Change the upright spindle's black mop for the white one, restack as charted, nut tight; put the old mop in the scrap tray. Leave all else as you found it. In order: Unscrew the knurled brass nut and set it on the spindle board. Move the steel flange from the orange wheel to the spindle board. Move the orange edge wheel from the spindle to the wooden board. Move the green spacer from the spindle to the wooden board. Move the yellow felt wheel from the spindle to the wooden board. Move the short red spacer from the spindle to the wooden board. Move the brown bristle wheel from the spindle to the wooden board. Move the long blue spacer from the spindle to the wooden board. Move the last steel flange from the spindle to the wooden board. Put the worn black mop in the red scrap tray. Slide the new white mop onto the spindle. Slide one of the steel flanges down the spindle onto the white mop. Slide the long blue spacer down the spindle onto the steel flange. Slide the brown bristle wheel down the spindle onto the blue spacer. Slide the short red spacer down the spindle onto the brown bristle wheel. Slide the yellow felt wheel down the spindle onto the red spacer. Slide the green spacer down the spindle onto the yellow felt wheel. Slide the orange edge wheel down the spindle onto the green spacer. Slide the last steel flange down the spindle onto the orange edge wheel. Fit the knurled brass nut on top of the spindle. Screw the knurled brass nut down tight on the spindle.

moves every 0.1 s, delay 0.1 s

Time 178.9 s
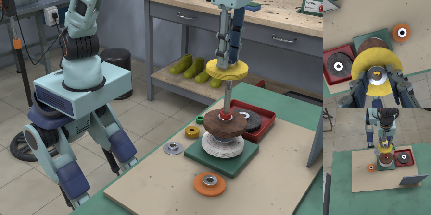C532 R539583439499600499437499422035e464533482

R501508500
R500502500
hold
hold
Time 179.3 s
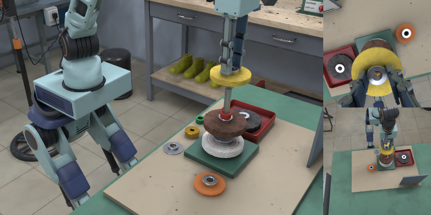C532 R540587440500600500437500422035e464533482

R499504500e498502496
R499509500e497501496
R500514500
R501516500
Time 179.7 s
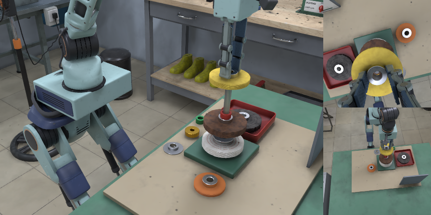C532 R540590440500600500437500422035e463534481

R500514500
R500510500
R500505500
R500502500
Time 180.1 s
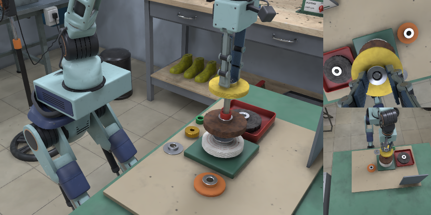C532 R540595440500600499437500422035e462533481

hold
hold
R500505500
R500511500
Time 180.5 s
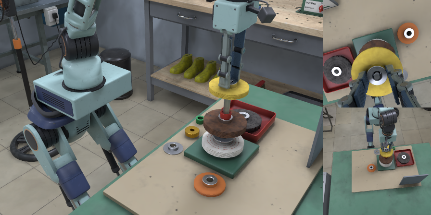C532 R540596440500600499437500422035e462533481

R500521500
R500528500
R500528500
R500522500
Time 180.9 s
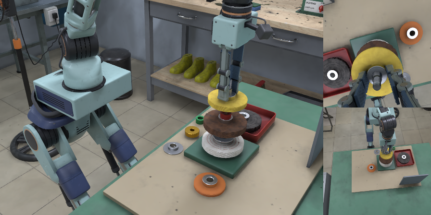C532 R540606440500600500437500422035e462533480

R500514500
R500509499
hold
R500501500
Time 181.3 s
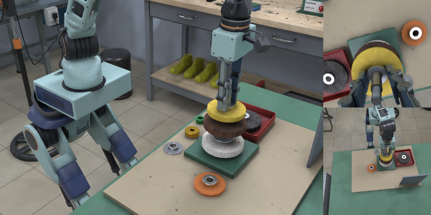C532 R540612440500600500437500422035e462534479

hold
hold
R500501500501500500515
hold
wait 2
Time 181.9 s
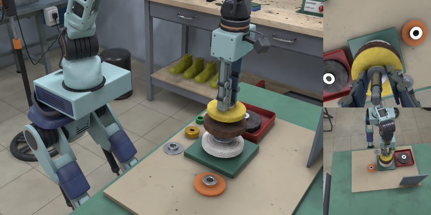C532 R540612440500600500437500422035e461534479

hold
hold
hold
hold
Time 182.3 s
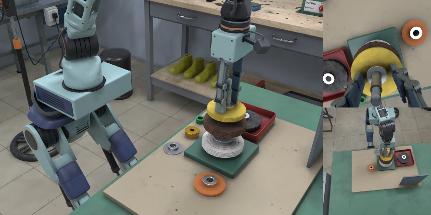C532 R540612440500600500437500422050e461534479

R500497500
R500492501
R495488505
R487487511
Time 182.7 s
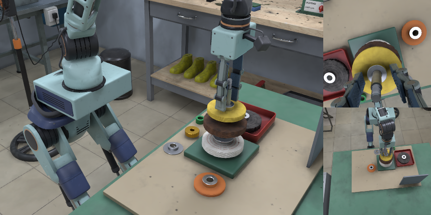C532 R540610440500600500437501422050e461534479

R478488519499500500493
R472491527
R474500532
R481512535
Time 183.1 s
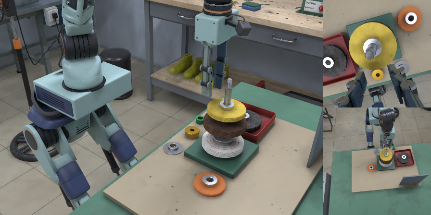C532 R530605450501600499437500422043e453526489

R490524535501500501500e490492517
R497533533
R501538529
R504540529
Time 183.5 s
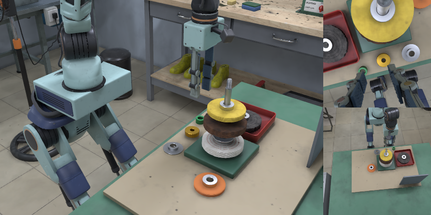C532 R526617464500600500437500422043e448522497

R505538526
R505536523
R504528518
R503518512
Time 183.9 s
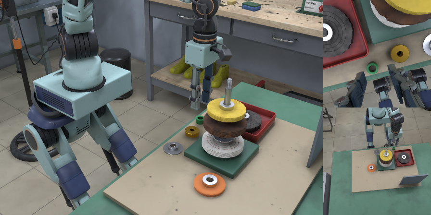C532 R528633475500600500437500422043e452523496

R502509507
R501503503
hold
hold
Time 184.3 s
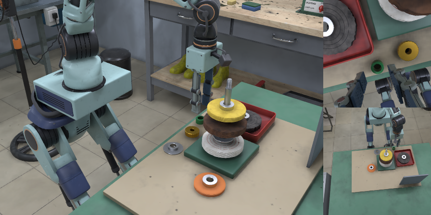C532 R529637478500600500437500422043e454524495

R500500499
hold
hold
R500500499
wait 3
R500507500
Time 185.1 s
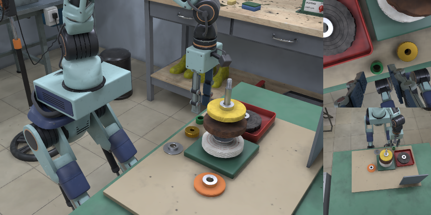C532 R529637477500600500437500422043e454524495

R500514500
R500520500
R500521500
R500518500
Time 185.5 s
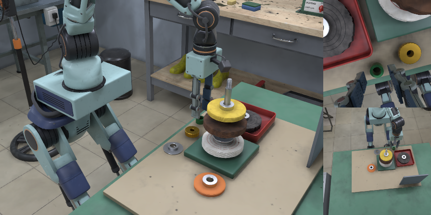C532 R529642477500600500437500422043e456525493

R500513500
R500507500
hold
hold
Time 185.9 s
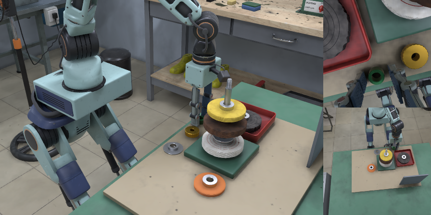C532 R529648477500600500437500422043e458527491

R500499500500500500460
R500500500500500500460
R500500500500500500460
hold
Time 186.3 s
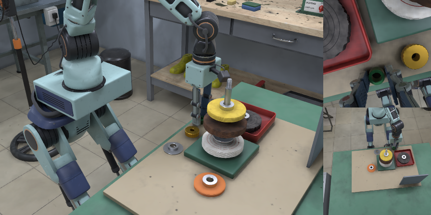C532 R529648477500600500437500422028e458527491

hold
hold
hold
hold
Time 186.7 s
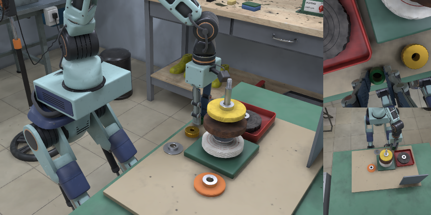C532 R529648477500600500437500422027e458527491

hold
hold
R500500501
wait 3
R501493498
R501485496e493497501
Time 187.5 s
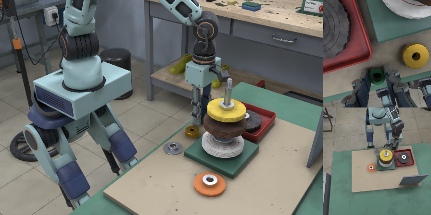C532 R529648477500600500437500422027e458527491

R502472493
R503461489
R504453486
R505451483
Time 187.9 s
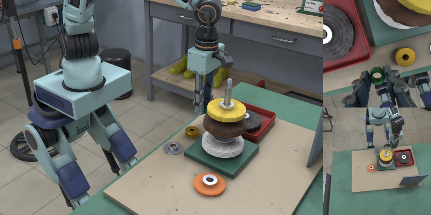C532 R530634474500600500437500422027e454525493

R507450479
R507450476
R507453473
R509454470
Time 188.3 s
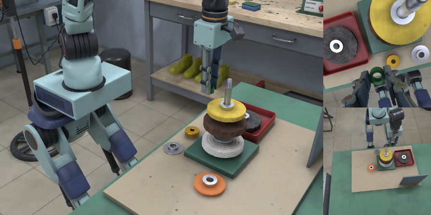C532 R533612464500600500437500422027e452523495

R510457468e510510480
R510459467
R510462466
R510468467
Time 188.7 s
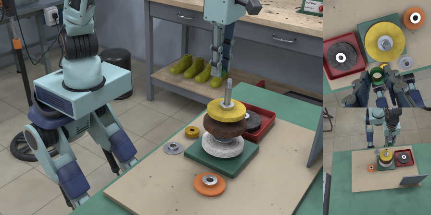C532 R537593451500600500437500422027e456527488

R508484473
R506498480
R504509488
R502513495
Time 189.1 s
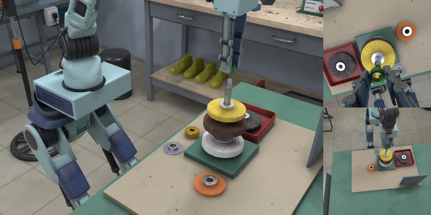C532 R540587440500600500437500422027e463533481

R500509499
R500503500
hold
hold
R500504500
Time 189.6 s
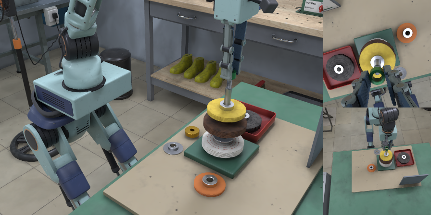C532 R540591440500600500437500422027e463534480

R500509500
R500514499
R500517500
R500515500
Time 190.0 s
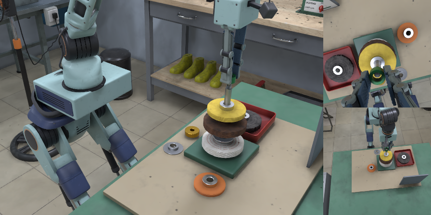C532 R540594440500600500437500422027e463534480

R500510500
R500505500
hold
hold
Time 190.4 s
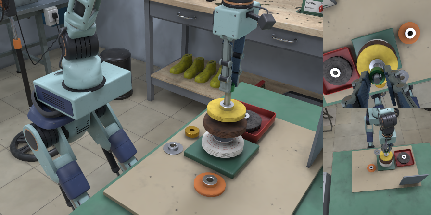C532 R540599440500600500437500422027e462534480

R500506500
R500513500
R500519500
R500520500
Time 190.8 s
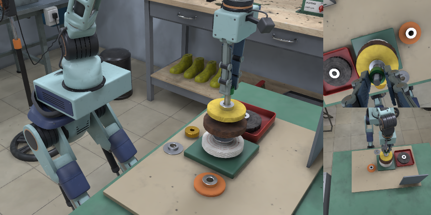C532 R540602440500600500437500422027e462534480

R500516500
R500510500
R500504500
hold
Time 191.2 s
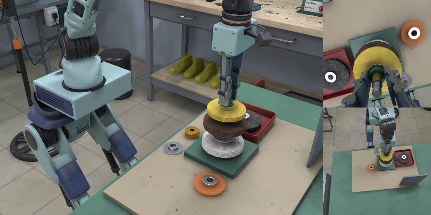C532 R540609440500600500437500422027e462534479

hold
R500501500500500500516
hold
hold
hold
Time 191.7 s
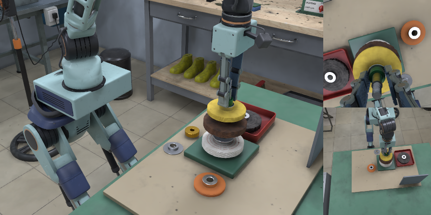C532 R540609440500600500437500422035e462534479

hold
hold
R500496500
R499491501e497500499
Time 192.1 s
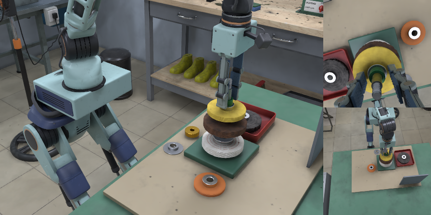C532 R540609440500600500437500422043e462534479

R493488505
R484488511
R474492514500500500507
R464500510
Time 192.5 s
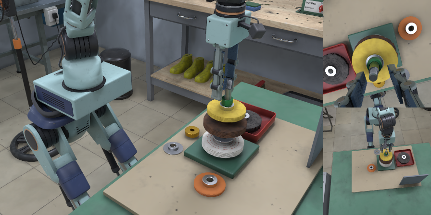C532 R535604443500600500437500422043e458531481

R459510499
R460520488
R464527478
R471531472
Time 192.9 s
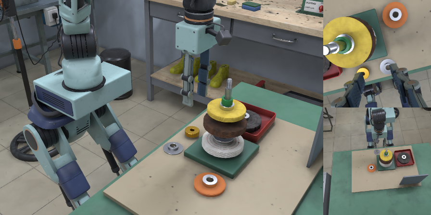C532 R518610441500600500437500422050e447524490

R483533467
R500533464
R515531463
R524529463e519530460
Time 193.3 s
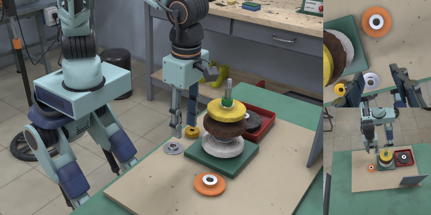C532 R514624426500600501437501422050e447529481

R528525466e522532465
R527522469e523531472
R523518476
R515511484
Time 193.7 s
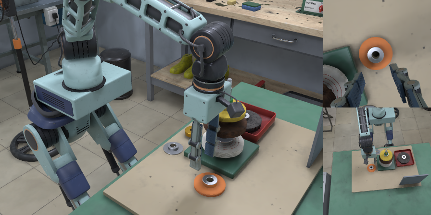C532 R525635412499600501437500422050e456543465

R508505491
hold
R501500500
hold
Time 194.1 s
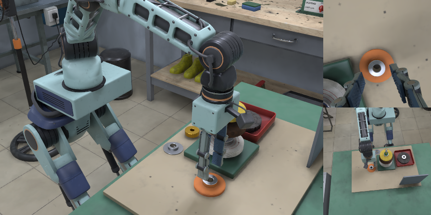C532 R528637409499600500437500422050e461548461

hold
R500505500
R501511500
R501515500
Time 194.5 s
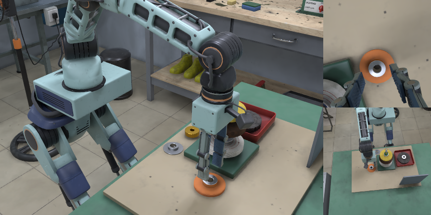C532 R528639409500600500437500422050e460548462

R500516500
R500515500
R500511500
R500506500
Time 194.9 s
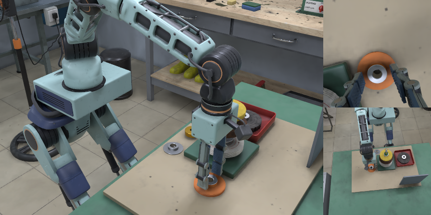C532 R528645409500600500437500422050e461550460

hold
hold
R500499499500500500460
R500499500500500500460
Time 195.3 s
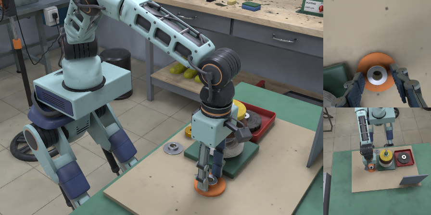C532 R528646409500600500437500422050e461550460

R500500500500500500460
R500500500500500500462
hold
hold
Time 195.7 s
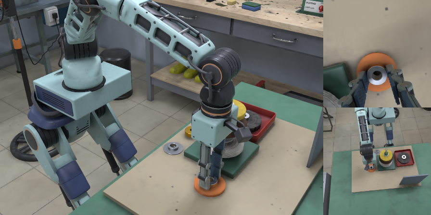C532 R528646409500600500437500422035e461550460

hold
hold
R500494501
R501487502
R502475504
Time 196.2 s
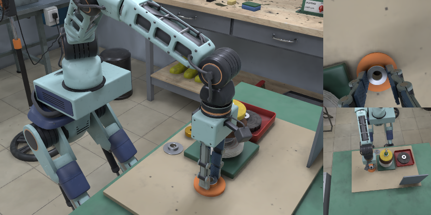C532 R528645409500600500437500422035e461550460

R502465505
R502455507
R503451508
R504450510e499491510
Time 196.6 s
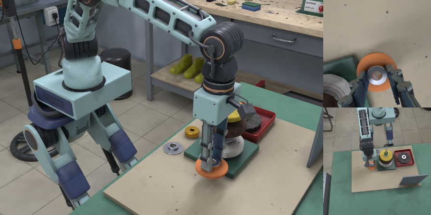C532 R529631411500600500437500422035e460545464

R505450511
R505452513
R506453516
R507454519
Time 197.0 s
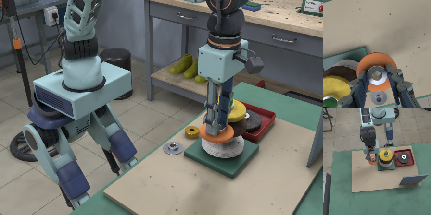C532 R531609416500600500437500422035e461541469

R509456523
R511460528
R512465531
R512473531
